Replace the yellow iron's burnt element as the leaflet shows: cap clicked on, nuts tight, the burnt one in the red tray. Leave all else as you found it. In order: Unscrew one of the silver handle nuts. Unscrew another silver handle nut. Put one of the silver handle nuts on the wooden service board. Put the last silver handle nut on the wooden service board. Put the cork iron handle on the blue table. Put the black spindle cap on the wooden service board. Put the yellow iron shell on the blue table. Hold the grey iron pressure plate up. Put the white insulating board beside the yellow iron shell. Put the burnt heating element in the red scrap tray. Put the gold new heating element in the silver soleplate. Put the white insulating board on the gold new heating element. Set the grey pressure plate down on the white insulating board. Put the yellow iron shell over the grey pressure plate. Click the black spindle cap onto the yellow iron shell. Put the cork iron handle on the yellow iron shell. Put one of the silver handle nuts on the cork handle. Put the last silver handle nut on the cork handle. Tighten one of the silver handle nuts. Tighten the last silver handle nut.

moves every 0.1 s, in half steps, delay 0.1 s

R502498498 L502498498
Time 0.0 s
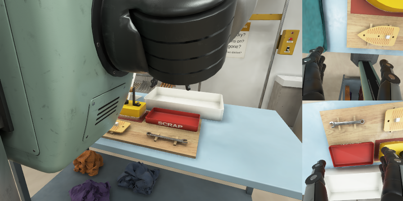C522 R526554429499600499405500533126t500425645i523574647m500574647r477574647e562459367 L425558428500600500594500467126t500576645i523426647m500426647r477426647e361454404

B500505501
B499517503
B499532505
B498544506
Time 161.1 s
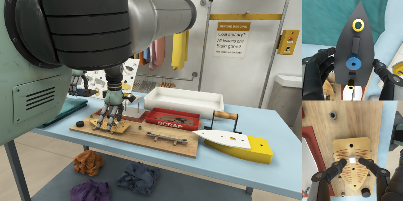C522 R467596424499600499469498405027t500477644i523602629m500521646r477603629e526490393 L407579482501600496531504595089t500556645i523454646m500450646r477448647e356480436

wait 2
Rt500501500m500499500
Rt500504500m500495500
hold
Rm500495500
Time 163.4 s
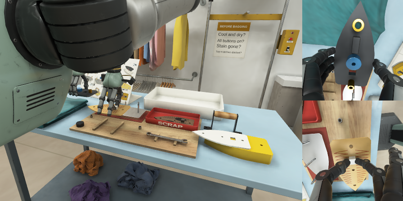C522 R467576424499600499469499405009t500486644i523586641m500512646r477583643e527477389 L407579482501600496531504595089t500556645i523454646m500450646r477448647e356480436

Rr500498501e497492499
Ri500499500
hold
R502498499
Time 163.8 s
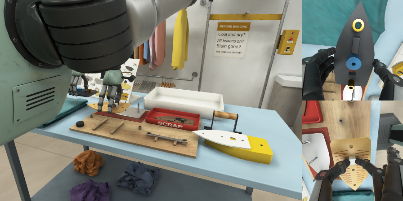C522 R467574424499600499469499405009t500486644i523584643m500512646r477581644e526473388 L407579482501600496531504595089t500556645i523454646m500450646r477448647e356480436

R508498512i500497501r500499500
R515502530499500503500
R522504552498500505500i500495502r500499500
R528504569498500505500i500495502r500498501
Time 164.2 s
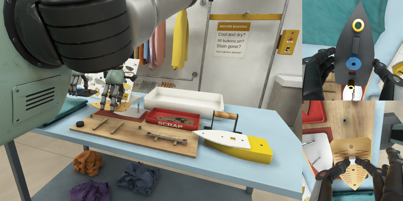C522 R469574429498600498469497405009t500486644i523582643m500512646r477580644e526474389 L407579482501600496531504595089t500556645i523454646m500450646r477448647e356480436

R534504579501500506500
R535506583501500506500
R534506579500500504500
R530504572500500504500e459514525
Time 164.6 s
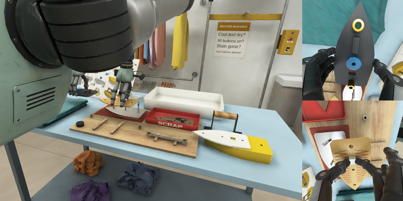C522 R475576445494600497469495405009t500486644i523578645m500512646r477578645e523478392 L407579482501600496531504595089t500556645i523454646m500450646r477448647e356480436

R525502559500500504500
R520500548502500504500
R514504533
R509506518501500502500
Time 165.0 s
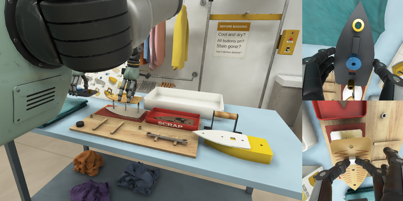C522 R480578460491599496469493405009t500486644i523578645m500512646r477578645e515480396 L407579482501600496531504595089t500556645i523454646m500450646r477448647e356480436

R505504506
R504500498
hold
hold
hold
